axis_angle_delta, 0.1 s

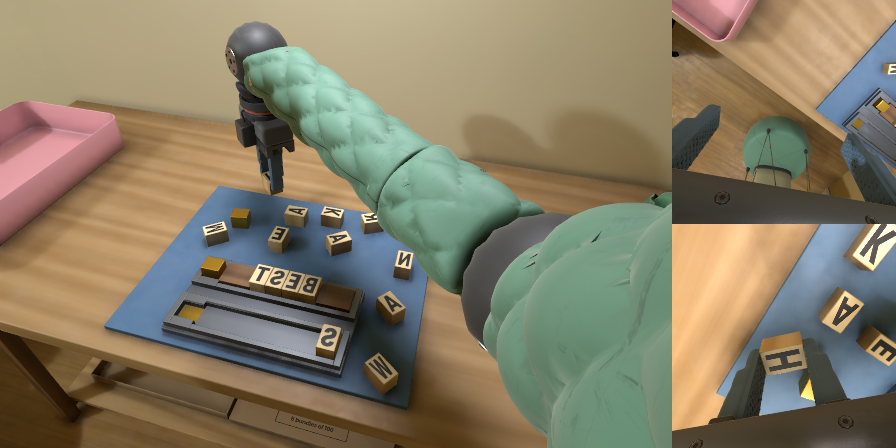R 897 -238 874, 0 0 -100, -93 -37 0, 35. L 754 116 1126, 0 0 -100, 0 -100 0, 110. Camera 271 -253 1305, 74 -12 -66, -15 -99 1

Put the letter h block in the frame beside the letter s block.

right position: 0.0 0.0 1.2; rotation: 0.81 0.44 -0.40 0.1; gripper: 2.5
left position: 0.0 0.0 0.0; rotation: 0.27 -0.96 0.10 0.1
